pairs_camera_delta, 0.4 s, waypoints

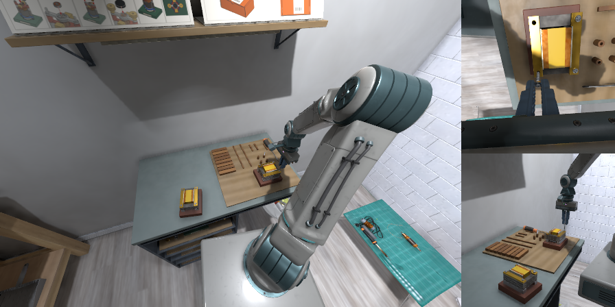R 258 57 773, 0 68 73, -30 -70 65, 8. Base. Camera 748, 0 -68 -73

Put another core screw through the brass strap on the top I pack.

position x=+0 y=+4 z=+4 rotation rx=-0.1 ry=+0.0 rz=+0.0 grip=-1 | base forward=+0 left=+0 turn_left=+0.0
